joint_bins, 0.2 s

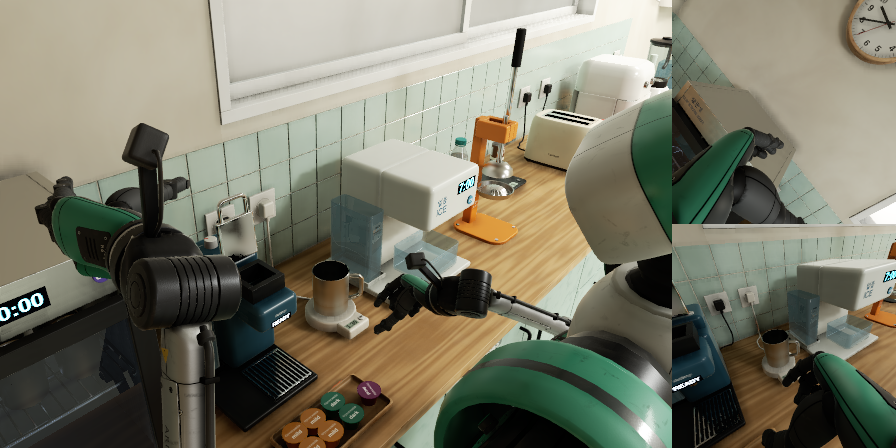R joints 7 30 -35 134 -14 -86 105, 440 -115 1058, 52 41 -75, 65 -76 4, 38, tips 15 10 124, 16 83 125, 6 44 75, -10 40 66, -21 39 60. L joints 25 53 24 131 55 -72 106, 457 312 1457, 71 -69 -10, -69 -72 3, 96, tips 15 12 123, 21 -106 124, 4 -106 125, -13 -107 122, -28 -104 102. Torso joints 394. Camera -53 528 1694, 60 -64 -48, -73 -69 0

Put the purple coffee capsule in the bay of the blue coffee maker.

127 121 113 111 119 127 129 101 128 128 128 128 128 128 128 128 128 128 128 128 128 128 128 128 128 128 128 128 128 128 255 128 128 128 128 128 128 128 128 128 128 128 128 128 128 128 128
